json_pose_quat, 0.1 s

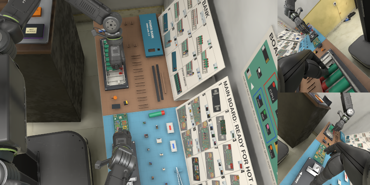R 409 -101 935, 0 0 -100, 9 100 0, 81, tips 13 -10 103, 18 89 104, 3 90 105, -11 90 102, -24 88 86. L 435 254 892, 0 0 -100, 3 100 0, 0, tips 12 -36 105, 14 -44 106, 6 -36 57, -8 -34 51, -18 -34 46. Base. Camera 417 -417 2140, 7 39 -92, 99 -16 1
{"right": {"position": [0.409, -0.101, 0.935], "rotation": [0.001, 0.044, 0.999, 0.000], "gripper": 0.081, "thumb": [0.013, -0.010, 0.103], "index": [0.018, 0.089, 0.104], "middle": [0.003, 0.090, 0.105], "ring": [-0.011, 0.090, 0.102], "little": [-0.024, 0.088, 0.086]}, "left": {"position": [0.435, 0.254, 0.892], "rotation": [0.002, 0.015, 1.000, 0.000], "gripper": 0.000, "thumb": [0.012, -0.036, 0.105], "index": [0.014, -0.044, 0.106], "middle": [0.006, -0.036, 0.057], "ring": [-0.008, -0.034, 0.051], "little": [-0.018, -0.034, 0.046]}, "base": [0.000, 0.000, 0.000]}

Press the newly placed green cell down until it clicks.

{"left": {"position": [0.444, 0.244, 0.920], "rotation": [0.001, 0.012, 1.000, -0.001], "thumb": [0.013, -0.043, 0.102], "index": [0.015, -0.035, 0.102], "middle": [0.006, -0.036, 0.058], "ring": [-0.008, -0.035, 0.051]}, "base": [0.000, 0.000, -0.001]}
